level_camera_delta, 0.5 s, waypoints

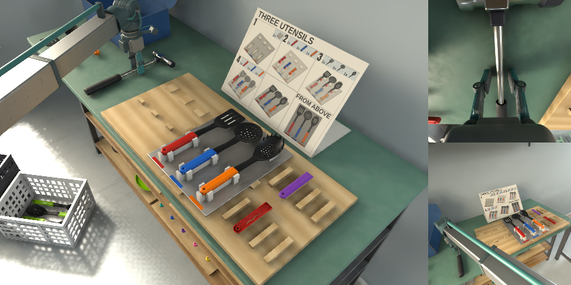R -291 758 1149, 0 100 0, 68 0 -73, 35. Base. Camera 776, 0 71 70, 100 0 0

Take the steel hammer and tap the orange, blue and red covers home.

R500500500500500500465 B500500500
